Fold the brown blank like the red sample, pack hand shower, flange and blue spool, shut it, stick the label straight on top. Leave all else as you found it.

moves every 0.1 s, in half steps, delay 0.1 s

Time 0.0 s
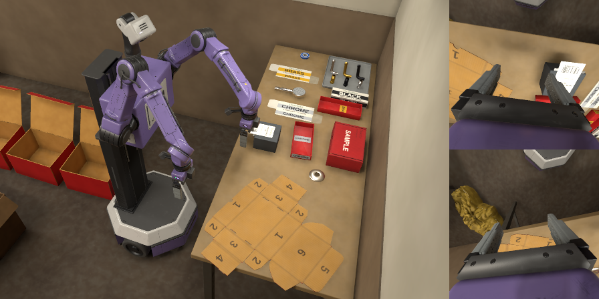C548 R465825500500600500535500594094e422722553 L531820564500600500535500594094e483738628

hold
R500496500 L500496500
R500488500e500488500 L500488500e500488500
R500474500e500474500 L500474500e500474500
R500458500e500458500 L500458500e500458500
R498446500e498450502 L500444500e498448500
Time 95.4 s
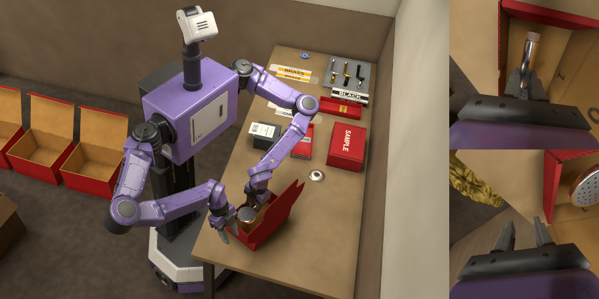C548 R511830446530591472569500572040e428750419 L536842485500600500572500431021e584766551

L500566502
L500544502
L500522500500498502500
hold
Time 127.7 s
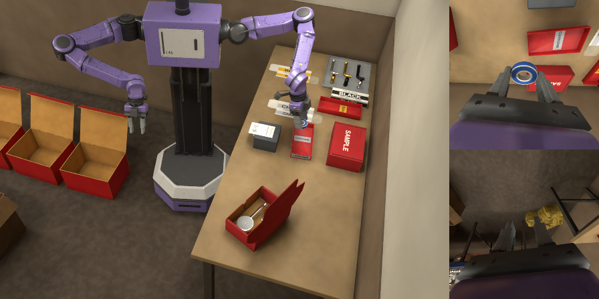C548 R406830583496591460599500489040e335750630 L586801565523596487551500586053e592730655

L502500502 B500500468
B500500483
R504500498 L504500502 B504500494
B513500497
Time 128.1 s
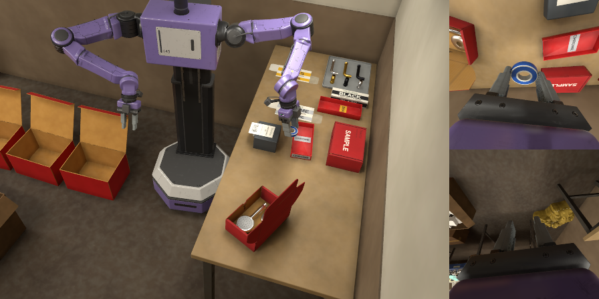C548 R398830588493591460598499481040e331750643 L576801555522596485558500582053e588730642

L502500502 B526500494
B539500491
B550499489
B559499486
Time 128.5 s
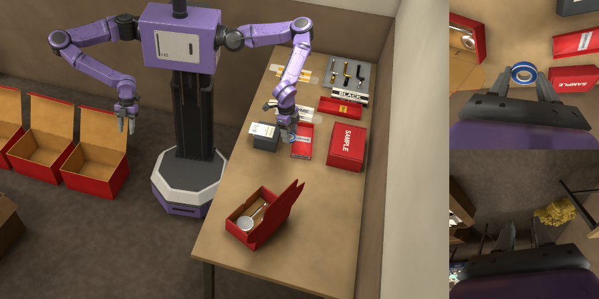C548 R395830578492591460598500479040e329750636 L572801543521596484559501580053e586729632

B565499484
B569499483
B570499481
B569499481
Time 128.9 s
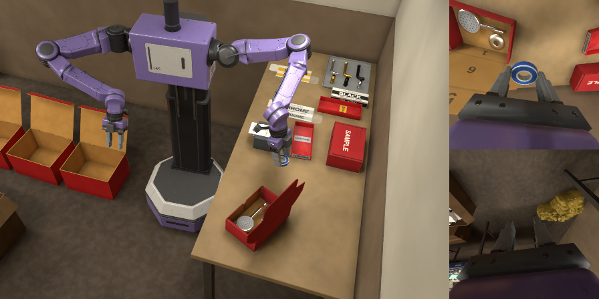C548 R385830555490591461597500474040e322750617 L560801511520596483563500577053e579729601

B565499483
B560499484
B551499487
B541500490
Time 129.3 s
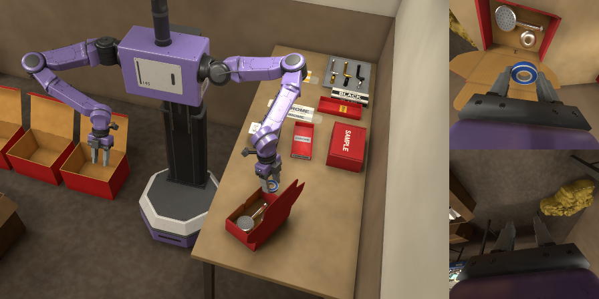C548 R374830533488592462595500469040e314750598 L547801480520596483567500574053e570729569

B529500493
B516500495
hold
hold
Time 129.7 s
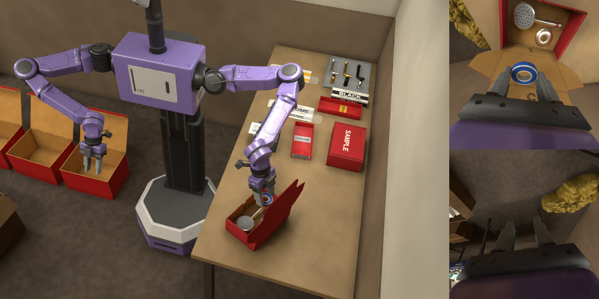C548 R369830524487592462595500468040e310750588 L542802468519597482568500573053e565729554

hold
hold
hold
hold
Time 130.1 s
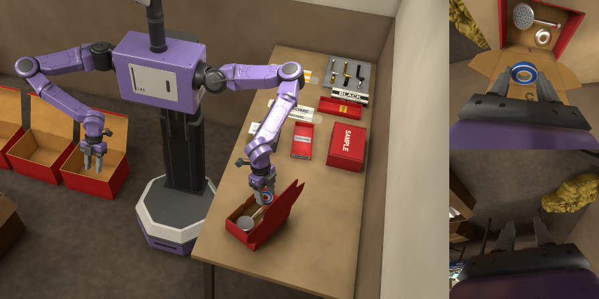C548 R370830525487591461595500468040e310750589 L542801470519596482568500573053e565729554

hold
hold
L494552499e507544489
L487606493500502500500e507580475
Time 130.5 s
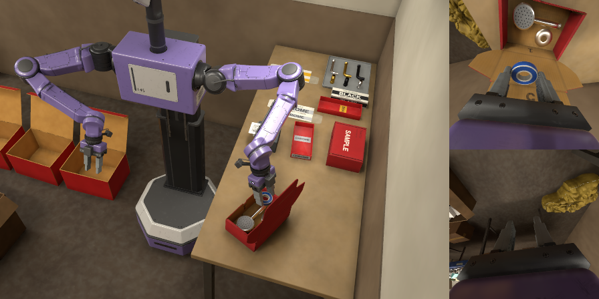C548 R369830525487591462595500468040e310750589 L542801469519596482568500573053e565729554

L479652488e506608463
L480652486500504500500e496592460
L483608490e493560471
L490556497e494528483
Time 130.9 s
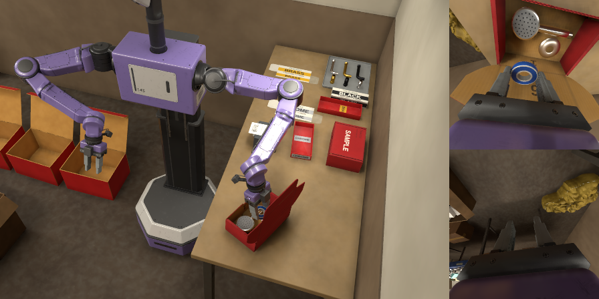C548 R370830525487591462595500468040e310750589 L539824467519597482569500572053e566744549

Le499508494
hold
hold
hold
